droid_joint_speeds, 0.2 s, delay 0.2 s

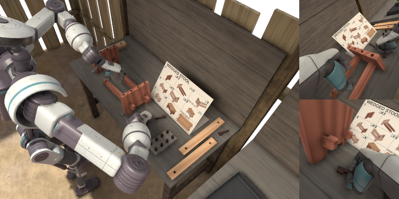R joints 74 71 -102 121 19 -36 77, 514 -272 -2, -3 14 -99, 98 20 0, 0, tips 24 43 132, 27 70 135, 9 54 83. L joints 100 43 -104 135 38 -70 79, 507 9 199, 1 -1 -100, -91 42 -1, 44, tips 21 -26 153, 30 -91 155, 6 -88 154. Torso joints 533. Base. Camera 53 -946 1323, 37 48 -79, 79 -61 0

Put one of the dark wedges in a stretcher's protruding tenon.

[0.00, 0.00, 0.00, 0.00, 0.00, 0.00, 0.00, 1.00, 0.000, 0.000, 0.000, 0.000, 0.000, 0.000, 0.000, 0.006, -0.005, 0.00, 0.00, 0.00, 0.00, 0.00, 0.00, 0.00, 0.29, 0.004, 0.051, -0.010, 0.000, -0.041, -0.008, 0.000, 0.017, -0.100, 0.000, 0.000, 0.000, 0.00]
